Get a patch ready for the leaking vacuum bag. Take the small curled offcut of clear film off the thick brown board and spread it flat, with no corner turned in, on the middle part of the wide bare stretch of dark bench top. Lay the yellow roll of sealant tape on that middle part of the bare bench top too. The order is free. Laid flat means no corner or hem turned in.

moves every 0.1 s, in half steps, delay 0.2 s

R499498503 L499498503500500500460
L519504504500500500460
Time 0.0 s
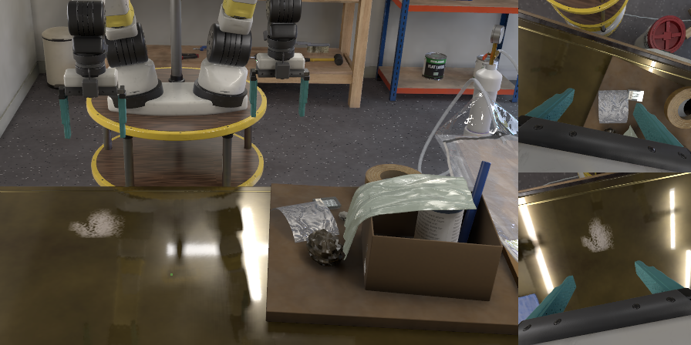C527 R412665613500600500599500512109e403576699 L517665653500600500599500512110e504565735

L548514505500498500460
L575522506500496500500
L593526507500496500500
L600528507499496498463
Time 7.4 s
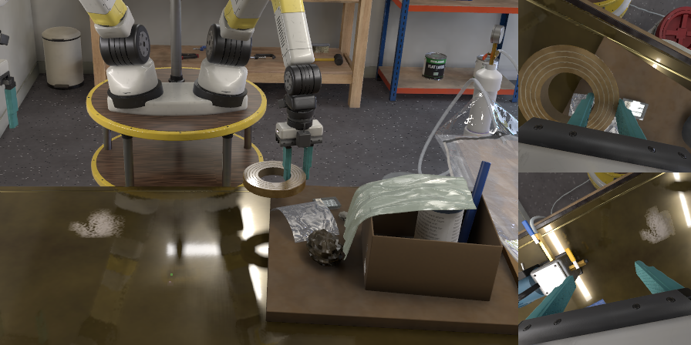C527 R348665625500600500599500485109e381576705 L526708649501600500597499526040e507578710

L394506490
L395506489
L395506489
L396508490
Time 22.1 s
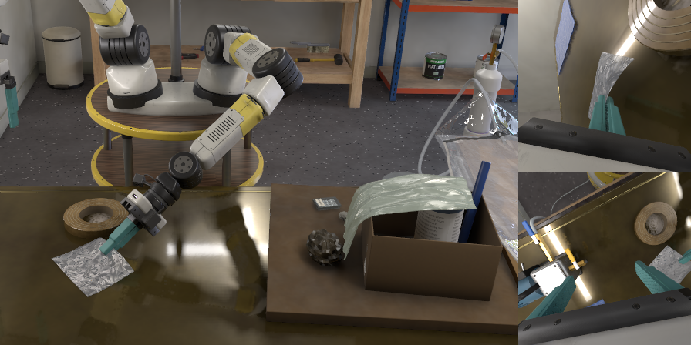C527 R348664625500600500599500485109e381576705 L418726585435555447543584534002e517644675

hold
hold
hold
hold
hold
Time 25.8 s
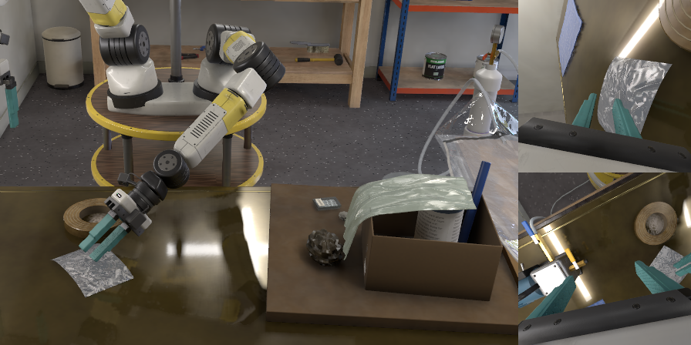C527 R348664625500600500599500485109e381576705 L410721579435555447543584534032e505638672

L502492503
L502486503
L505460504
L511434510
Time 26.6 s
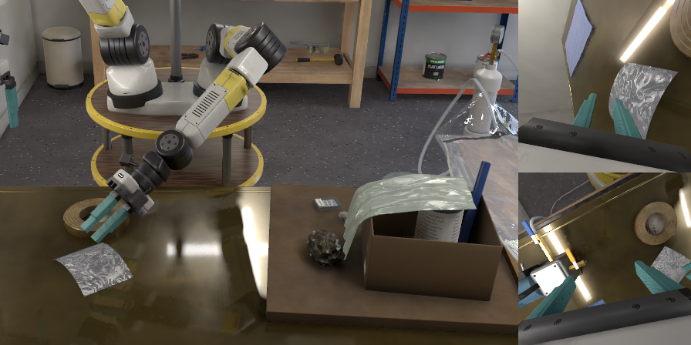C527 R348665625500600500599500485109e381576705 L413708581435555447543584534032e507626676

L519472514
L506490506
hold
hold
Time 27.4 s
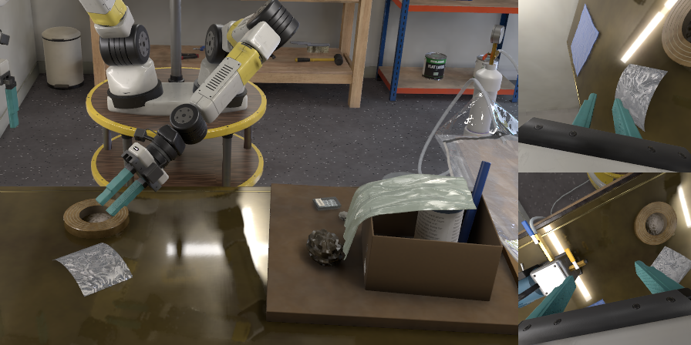C527 R348664625500600500599500485109e381576705 L420697587435555447543584534032e513614682

hold
hold
hold
hold
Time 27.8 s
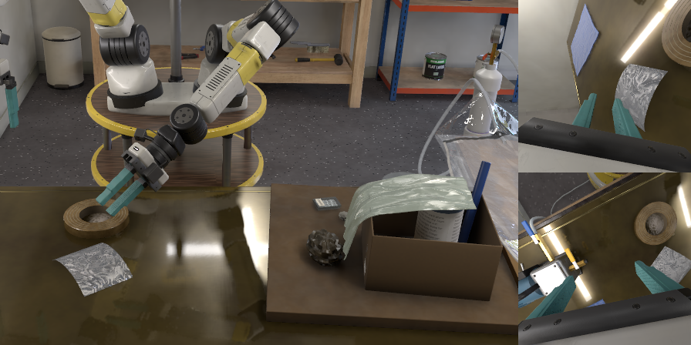C527 R348664625500600500599500485109e381576705 L420697587435555447543584534032e513614682

done
